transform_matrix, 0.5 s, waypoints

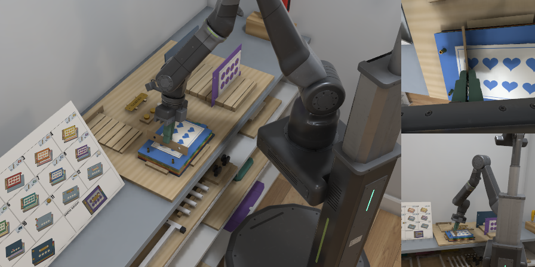R 251 399 878, -14 25 -96, 47 -83 -29, 2. Base. Camera -764 841 1961, 63 -35 -69, -49 -87 -1
matrix: 0.870 0.472 -0.145 0.251 0.493 -0.832 0.254 0.399 -0.001 -0.292 -0.956 0.878; gripper: 0.002
base: 0.000 0.000 0.000

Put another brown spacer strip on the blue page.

matrix: 0.869 0.473 -0.145 0.252 0.494 -0.831 0.254 0.399 0.000 -0.292 -0.956 0.878; gripper: 0.045
